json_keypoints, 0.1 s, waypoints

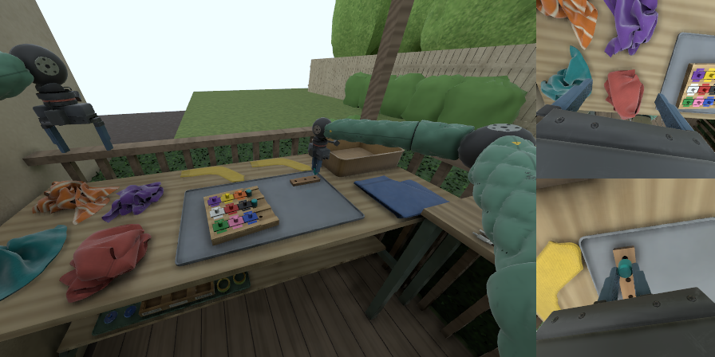R 896 -380 876, 0 0 -100, -97 -23 0, 23. L 739 450 1108, 0 0 -100, 0 -100 0, 110. Camera 146 -14 1315, 84 -13 -53, -16 -99 0
{"right": {"points": [896.2, -380.0, 996.1, 917.2, -375.2, 876.1, 875.0, -385.4, 876.1]}, "left": {"points": [739.2, 450.3, 1227.7, 739.0, 385.3, 1107.7, 739.0, 515.3, 1107.8]}}

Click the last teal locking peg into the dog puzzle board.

{"right": {"points": [882.3, -360.6, 1003.6, 891.7, -358.7, 883.5, 872.1, -363.4, 883.6]}, "left": {"points": [739.2, 451.2, 1227.0, 739.1, 386.2, 1107.0, 739.1, 516.2, 1107.1]}}
